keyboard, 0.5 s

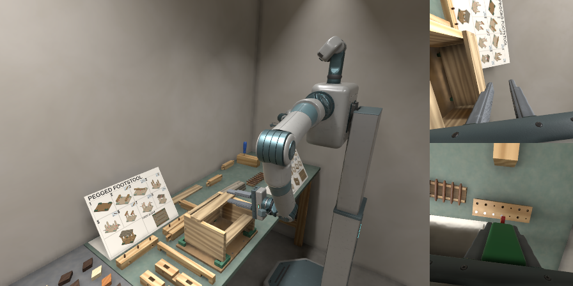R 521 645 1835, 0 100 0, 60 0 80, 42. L 75 563 975, -80 11 59, -9 -99 7, 34. Base. Camera 823, 0 31 95, 100 -1 0

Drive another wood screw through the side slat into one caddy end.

R> f25 x10
